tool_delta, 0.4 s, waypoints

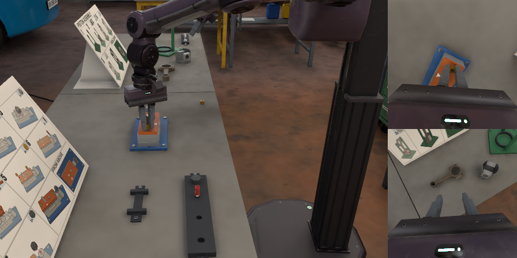R 6 376 1620, -50 84 22, 40 0 92, 45. L -133 499 993, 0 100 0, -90 0 -43, 12. Base. Camera 576, 0 46 89, 100 0 0

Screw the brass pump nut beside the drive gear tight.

R500500500500500500500 L500500500500500599488 B500500500
